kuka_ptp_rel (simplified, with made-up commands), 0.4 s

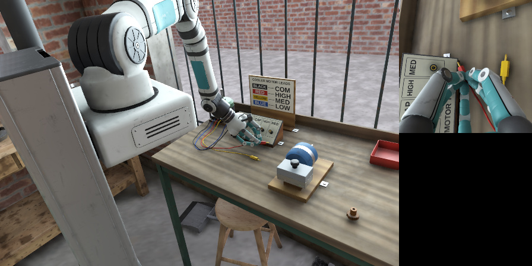R joints -36 78 85 -81 41 -23, 595 187 45, 48 -45 -75, -52 55 -66, 7, tips 0 -10 145, 10 -4 145, 9 8 146, -9 9 145, -11 -4 145. Torso joints 927. Base. Camera -92 -560 663, 43 77 -48, 82 -56 -15

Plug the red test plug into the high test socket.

PTP_REL {A1 0.80, A2 -1.98, A3 2.60, A4 -2.64, A5 -2.45, A6 1.53}
GRIP(0.0)
